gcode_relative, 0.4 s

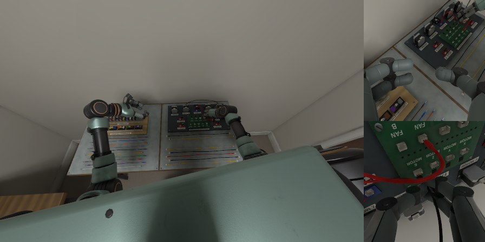R 563 -299 60, 51 25 -83, 25 88 41, 0, tips 0 -2 144, 12 6 147, -12 3 146. L 550 99 268, 37 -64 -67, -87 -50 0, 29, tips 0 23 129, 12 -22 130, -12 -23 130. Base. Camera 118 -14 812, 50 -11 -86, -22 -98 0

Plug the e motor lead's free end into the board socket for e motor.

T1 G91 G1 X-0.7 Y0.4 Z-3.6 A0.0 B0.0 C0.0 S0.1
T1 M100 (thumb) 0.0 5.4 -3.3
T1 M100 (index) 0.0 -3.9 -2.1
T1 M100 (middle) 0.0 -3.8 -1.9
